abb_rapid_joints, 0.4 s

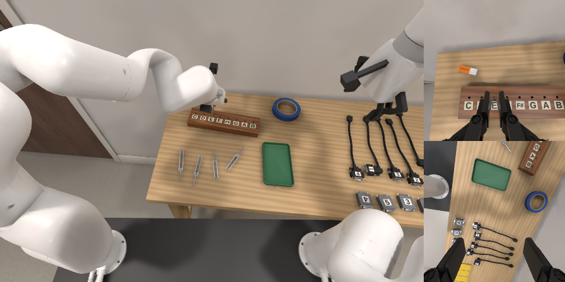R joints 48 -49 -36 127 -23 92 -81, 362 -371 1096, 5 8 -100, 98 19 7, 89. L joints 16 9 20 126 -51 20 68, 535 6 921, 56 -11 -82, -20 -98 0, 14. Camera -31 1 1495, 56 1 -83, 1 -100 0
T_ROB_R: MoveAbsJ [48.0,-49.5,-36.0,126.5,-23.4,91.8,-81.2], vmax, fine, tool0;
T_ROB_R: g_MoveTo 89.0;
T_ROB_L: MoveAbsJ [15.6,9.0,19.7,125.5,-51.3,20.5,67.5], vmax, fine, tool0;
T_ROB_L: g_MoveTo 14.4;

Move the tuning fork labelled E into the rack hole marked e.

T_ROB_L: MoveAbsJ [16.2,10.3,18.7,125.5,-54.6,19.7,70.5], vmax, fine, tool0;
T_ROB_L: g_MoveTo 0.0;
